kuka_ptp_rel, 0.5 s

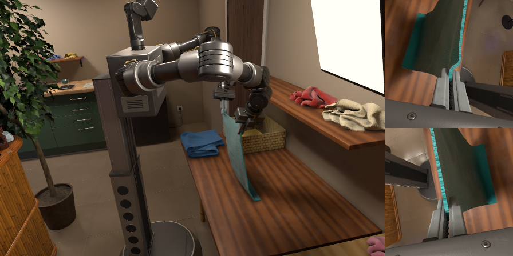R joints 108 36 -123 97 -50 38 -122, 495 -207 367, -28 42 -86, 96 20 -22, 4. L joints 108 26 -123 118 -27 8 -73, 444 42 368, -7 -56 -83, -95 -20 22, 3. Torso joints 940. Base. Camera 343 -1200 822, -5 92 -40, 100 3 -6

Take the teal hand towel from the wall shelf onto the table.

R: PTP_REL {A1 -0.41, A2 0.77, A3 0.05, A4 1.59, A5 -0.05, A6 -0.77, A7 0.70}
R: GRIP(5.1)
L: PTP_REL {A1 -0.99, A2 -0.11, A3 0.37, A4 0.86, A5 0.01, A6 -0.58, A7 0.55}
L: GRIP(1.4)
